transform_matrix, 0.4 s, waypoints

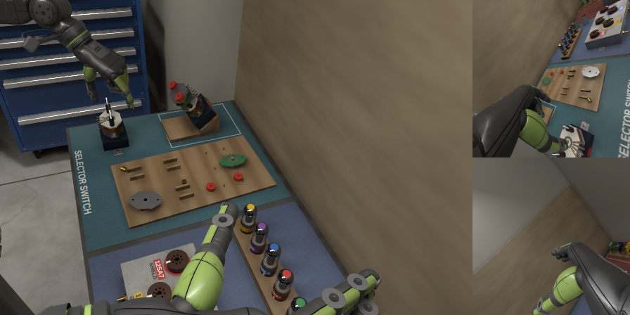R 446 -292 437, 82 55 -14, 57 -82 6, 96, tips 15 -12 123, 21 106 124, 4 106 125, -13 107 122, -28 104 102. L 373 352 146, 8 -4 -100, -77 63 -8, 54, tips 16 0 125, 15 -95 125, 6 -44 75, -10 -40 66, -21 -39 60. Base. Camera 328 -418 684, 32 65 -69, 92 -37 9
right matrix: 0.080 0.565 0.821 0.446 0.124 -0.823 0.554 -0.292 0.989 0.057 -0.136 0.437; gripper: 0.096; thumb: 0.015 -0.012 0.123; index: 0.021 0.106 0.124; middle: 0.004 0.106 0.125; ring: -0.013 0.107 0.122; little: -0.028 0.104 0.102
left matrix: -0.634 -0.770 0.075 0.373 -0.773 0.633 -0.039 0.352 -0.017 -0.083 -0.996 0.146; gripper: 0.054; thumb: 0.016 0.000 0.125; index: 0.015 -0.095 0.125; middle: 0.006 -0.044 0.075; ring: -0.010 -0.040 0.066; little: -0.021 -0.039 0.060
base: 0.000 0.000 0.000

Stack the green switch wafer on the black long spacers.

right matrix: 0.081 0.565 0.821 0.448 0.123 -0.823 0.554 -0.292 0.989 0.056 -0.136 0.436
left matrix: -0.587 -0.736 0.337 0.487 -0.769 0.637 0.050 0.288 -0.252 -0.230 -0.940 0.138; gripper: 0.034; thumb: 0.015 -0.012 0.124; index: 0.015 -0.082 0.125; middle: 0.006 -0.044 0.074; little: -0.021 -0.039 0.059
